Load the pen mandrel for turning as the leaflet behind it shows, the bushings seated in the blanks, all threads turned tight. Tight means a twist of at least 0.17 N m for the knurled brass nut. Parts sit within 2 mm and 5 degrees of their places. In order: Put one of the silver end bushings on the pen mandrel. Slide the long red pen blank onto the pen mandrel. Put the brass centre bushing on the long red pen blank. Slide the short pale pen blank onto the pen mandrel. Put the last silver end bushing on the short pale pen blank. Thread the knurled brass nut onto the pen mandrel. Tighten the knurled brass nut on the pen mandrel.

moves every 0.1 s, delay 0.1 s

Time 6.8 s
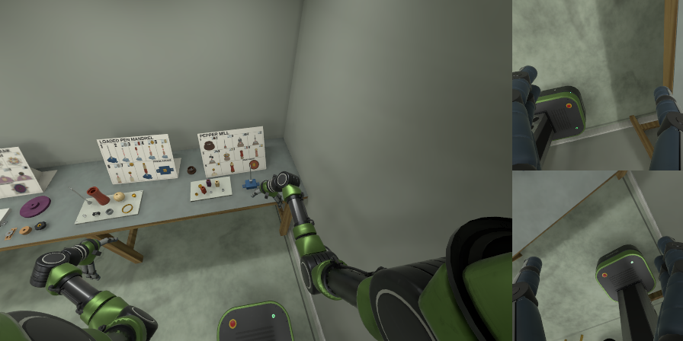C551 R512715376496599509595507469126t500425646i512574647m488574647e547656280 L340715305490599509512492599126t500575645i512426647m488426647e420658244

R501499499 L501499499
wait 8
R502500498501499500500t500501500i500499500m500499500 L500498499
R506504495505492496500t500509500i500491500m500491500 L494493500500499503500
R511509491511484491500t500512500i500488500m500488500 L486487501501499505500
R517512488516476486500t500511500i500489500m500489500 L477479501501498508500
R523511487521470482500t500510499i500490499m500490499 L471474501502498510500
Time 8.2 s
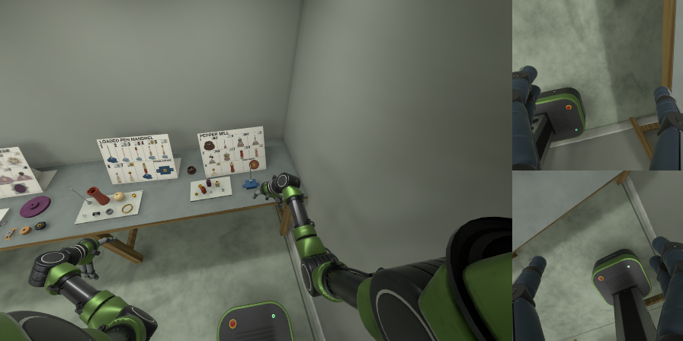C551 R514717375500599516598503480112t500435646i512564647m488564647e547658276 L337713306487599509512492599126t500575645i512426647m488426647e419658245

R531507490524465478500t500511500i500489500m500489500 L467470501501497511500
R540502495526462475500t500511500i500489500m500489500 L466468501501497512500
R551494500527461471500t500512500i500488500m500488500 L467468501501497512500
R560487504528461468500t500511497i500489496m500489496 L470470501501497511500
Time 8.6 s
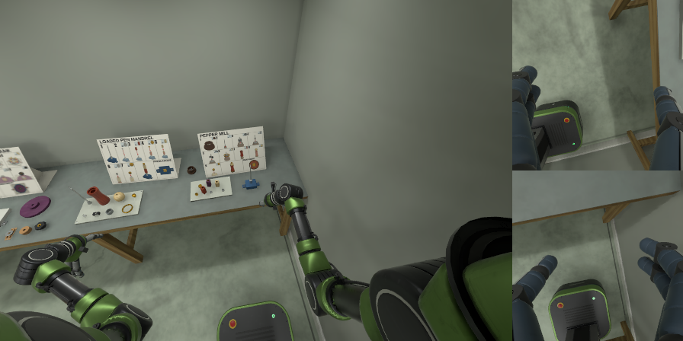C551 R525719373512589545596479517087t500447646i512551647m488551647e550660264 L326704307475596510510492599126t500575645i512426647m488426647e416657246

R563482504526462466500t500511493i500489492m500489492 L476475501501498509500
R561480501523463465500t500512486i500487485m500487485 L481479500501498507500
R549482496517466467500t500512486i500488487m500488487 L489486500
R535486491513469472500t500511491i500489492m500489492 L495493499
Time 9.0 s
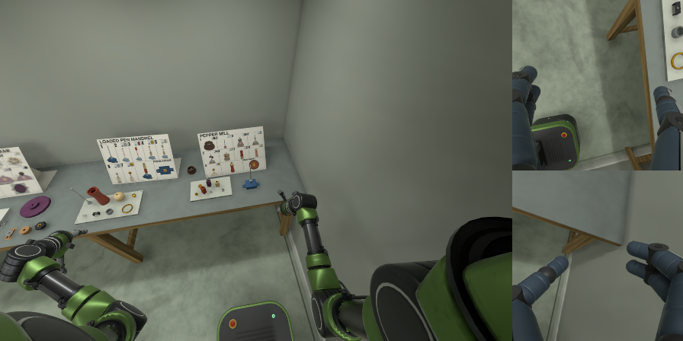C551 R545713375515566574567439541055t500463636i512534636m488534636e552662254 L317696307465593510508492599126t500575645i512426647m488426647e413655247

R521490489508474477500t500511496i500490497m500490497
R511494487506476481500t500510499i500489499m500489499 L500499499500500501500
R502498482504473482500t500506499i500494499m500494499
R493500475503468481500t500506500i500495500m500495500
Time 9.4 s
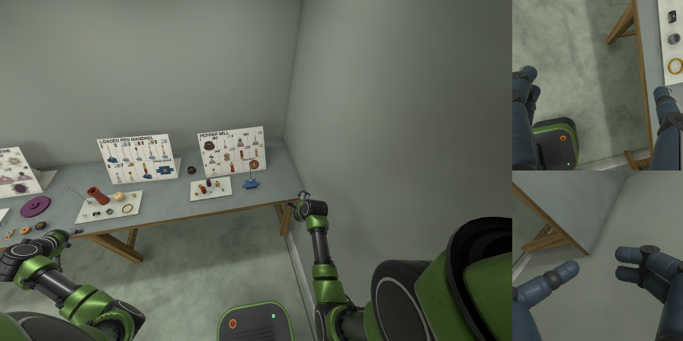C551 R552709372505555583534420550030t500475630i512522631m488522631e552662247 L316695307464593510508492599126t500575645i512426647m488426647e412655248

R482504465502459478500t500502499i500499500m500499500
R474506458502452476500t500505498i500496499m500496499
R472507455501449476500t500502499i500499499m500499499
R475505457501450477500t500504498i500497499m500497499
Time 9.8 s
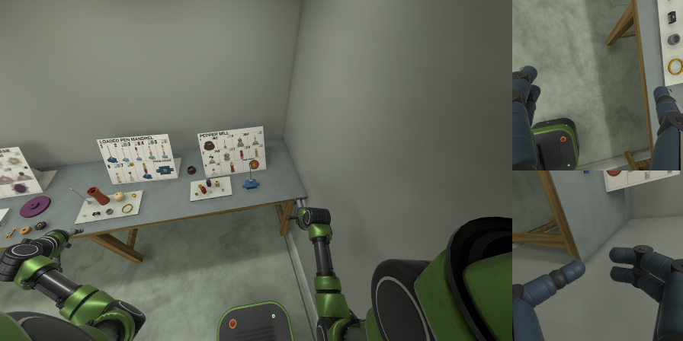C551 R545711361480554581488416553022t500480628i512519630m488519630e552661237 L316695307464593510508492599126t500575645i512426647m488426647e413655248

R484503465501458479500t500500501i500499500m500499500
R493501474501466482500t500502500i500498500m500498500
R503499483501472483500t500499502i500501501m500501501
R513496488501475482500t500499501
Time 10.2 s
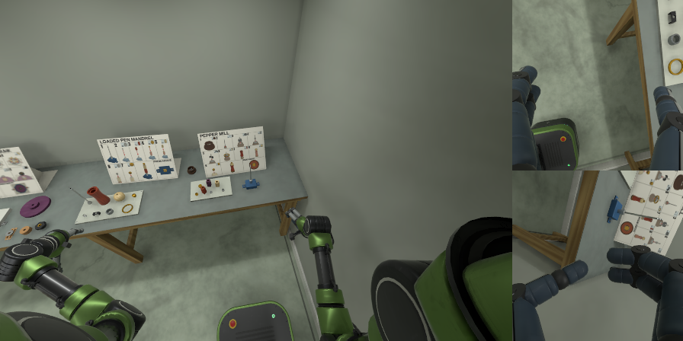C551 R539712350458561567447424536018t500482628i512517630m488517630e552660233 L316695307464593510508492599126t500575645i512426647m488426647e413655248

R528492492502474477500
R543488496502474473500
R557485499501476470500
R565483501499480469500
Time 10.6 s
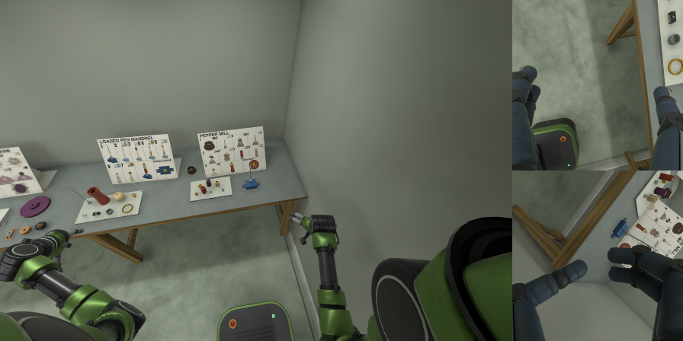C551 R548709347457571555421441515021t500481629i512518631m488518631e550660234 L316695307464593510508492599126t500575645i512426647m488426647e413655248

R569481501498485470500
R570480500497489472500
R566480498496493475500
R560481496496495478500
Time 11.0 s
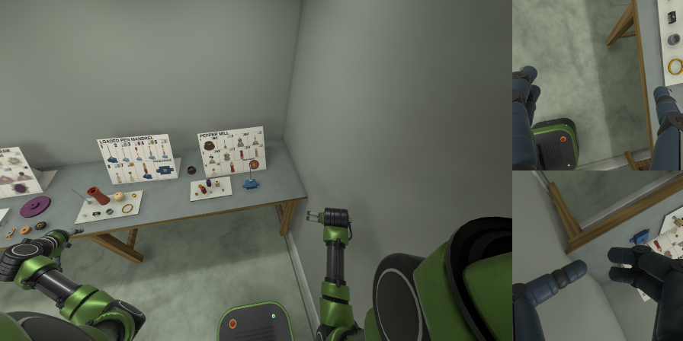C551 R571704347473584547405470500021t500481629i512518631m488518631e549661238 L316695307464593510508492599126t500575645i512426647m488426647e413655248

R549484495496497482500
R541486496497498486500
R536485498499498491500t500487503
L508494499
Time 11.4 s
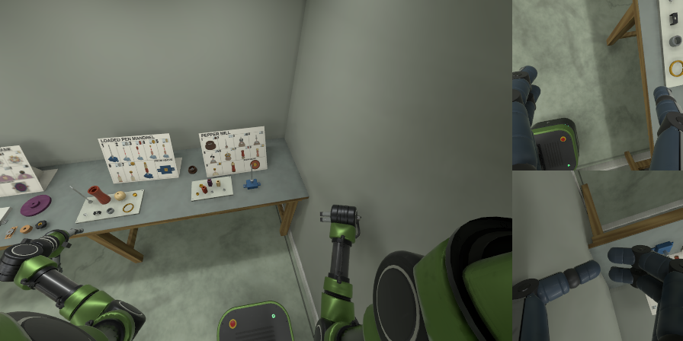C551 R585701345488590542401488498004t500497625i512518631m488518631e553661239 L318696307465593510508492599126t500575645i512426647m488426647e417656247

R509502499500500501500t500481506i500494500m500494500 L509493499 B500500500
Rt500477507 L509493498
Rt500474507
R509501498t500476505
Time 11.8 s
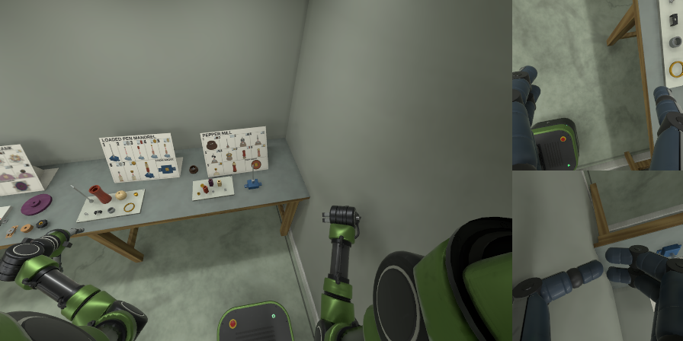C551 R584701345492590542400492499002t500494628i512514631m488514631e552661238 L318695307464593510508492599126t500575645i512426647m488426647e417656247

Rt500476504
Rt500477503
R512499498t500480502
R512498498
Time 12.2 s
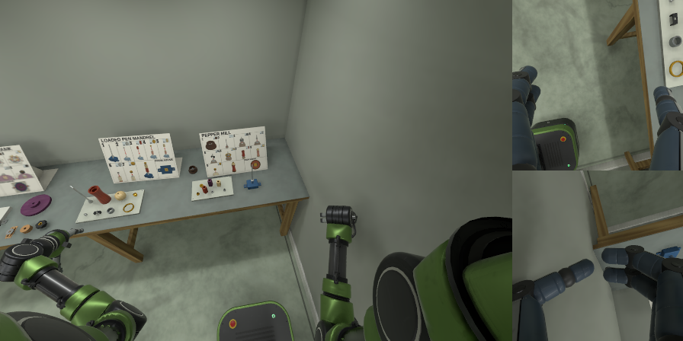C551 R583702345492591541400492498010t500486630i512513630m488513630e552661238 L318696307464593510508492599126t500575645i512426647m488426647e417656247

R512498498t500484501
R511498498
hold
R510498498t500486500
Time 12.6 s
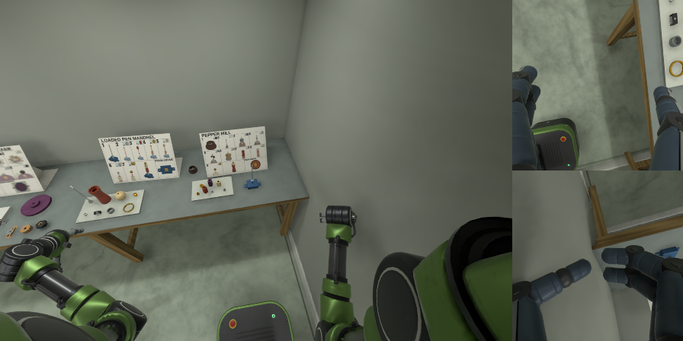C551 R582702345492591541400492498011t500484630i512513630m488513630e552661238 L318695307464593510508492599126t500575645i512426647m488426647e416656247

R509498498
R508498498t500487501
Rt500488501
R505497498t500483500i500506500m500506500
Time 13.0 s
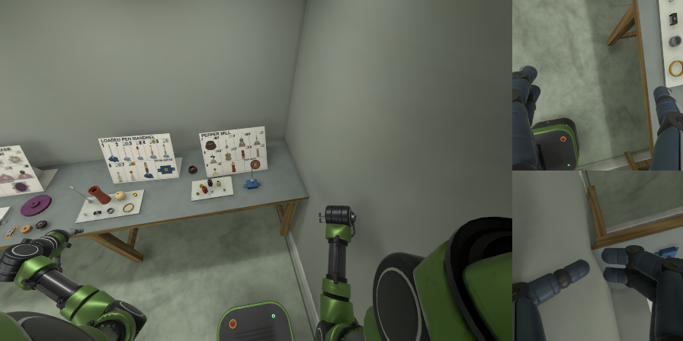C551 R581702345491591541400491497013t500483630i512513630m488513630e551661238 L317695307464593510508492599126t500575645i512426647m488426647e415656247

R499498497t500482500
R491497496
R484497495
R479498495t500494500
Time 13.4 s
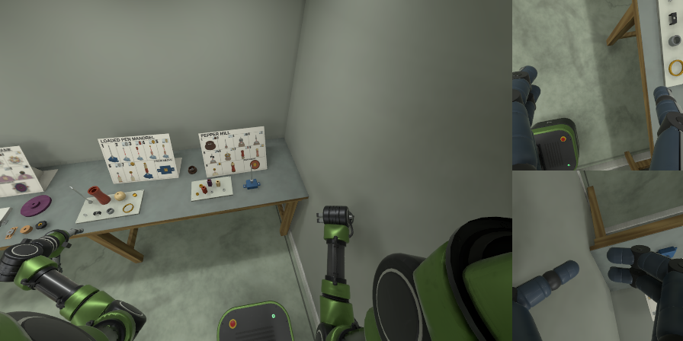C551 R577702344490591541400490498034t500467630i512518631m488518631e550661237 L316695307464593510508492599126t500575645i512426647m488426647e413656247

R478500496t500505500
R482500497t500512500
R489499499t500513500
hold
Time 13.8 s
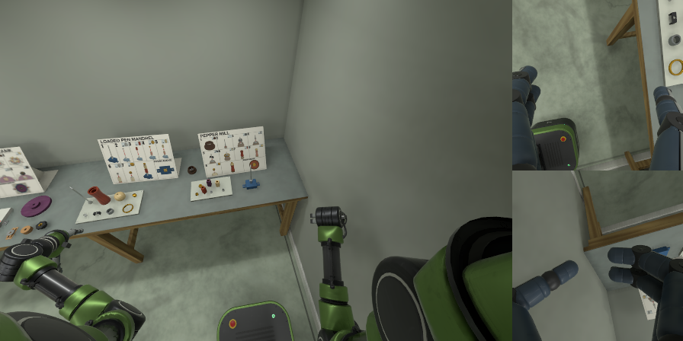C551 R570702344489590541401489498026t500476630i512518631m488518631e550660235 L316695307464593510508492599126t500575645i512426647m488426647e412655248

hold
hold
hold
hold
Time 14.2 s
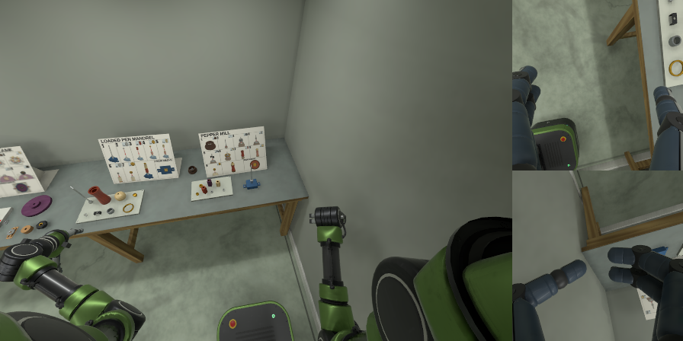C551 R570702344489590541401489498021t500480630i512518631m488518631e550660235 L316695307464593510508492599126t500575645i512426647m488426647e412655248

hold
hold
hold
R501500498
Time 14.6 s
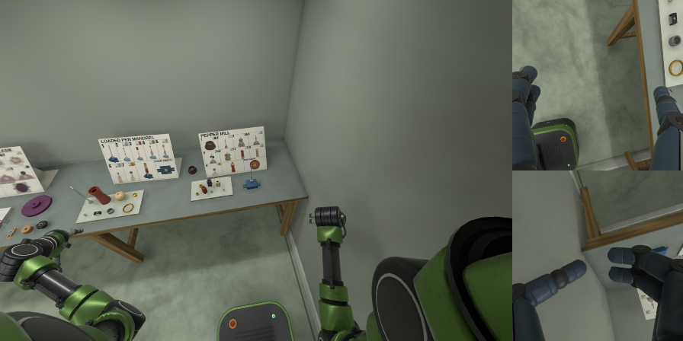C551 R570702344489590541401489498021t500480630i512518631m488518631e551660235 L316695307464593510508492599126t500575645i512426647m488426647e412655248

hold
hold
hold
hold
B501501500
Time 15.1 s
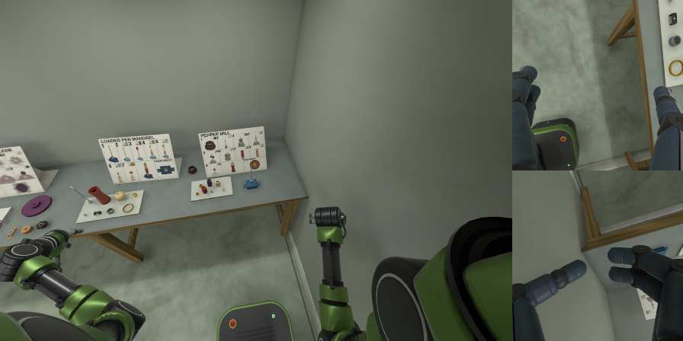C551 R570702343489590541401489498021t500480630i512518631m488518631e550660235 L316695307464593510508492599126t500575645i512426647m488426647e412655248

B503505500
B507511500
B512518501
B517525501
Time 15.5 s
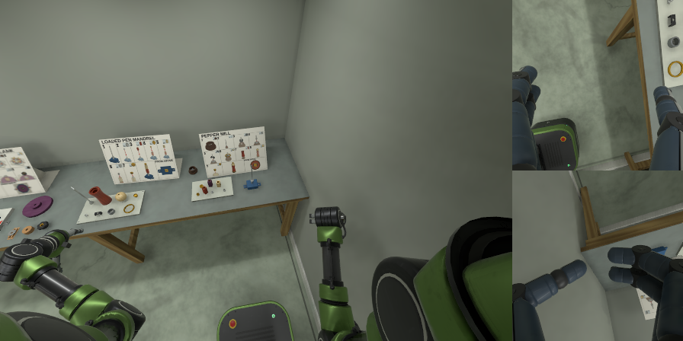C551 R569702344488590542401488498021t500480630i512518631m488518631e547660236 L315694307463593510508492599126t500575645i512426647m488426647e409655249

R497499501 B520531501
B524536501
B527541502
B530546502
